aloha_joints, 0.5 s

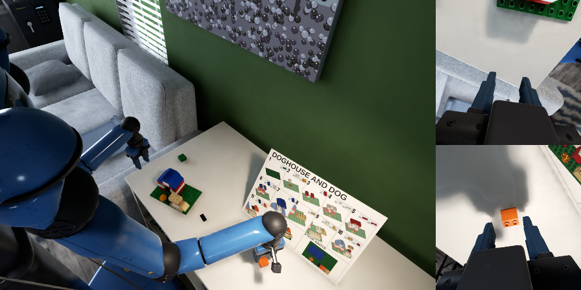R joints 23 11 86 0 -98 -89, 474 -380 61, 0 0 -100, 91 -41 0, 47. L joints 9 -11 114 0 -102 -80, 360 260 73, 0 1 -100, -95 -32 0, 41. Torso joints 703. Base. Camera 126 -548 978, 45 53 -72, 76 -65 0
[0.156, -0.198, 1.984, -0.005, -1.788, -1.401, 0.43, 0.397, 0.199, 1.507, 0.003, -1.709, -1.545, 0.50, 0.703, 0.000, 0.000, 0.000]

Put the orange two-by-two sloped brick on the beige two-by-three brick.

[0.155, -0.197, 1.984, -0.006, -1.789, -1.400, 0.43, 0.406, 0.207, 1.448, 0.001, -1.658, -1.580, 0.50, 0.703, 0.000, 0.000, 0.000]
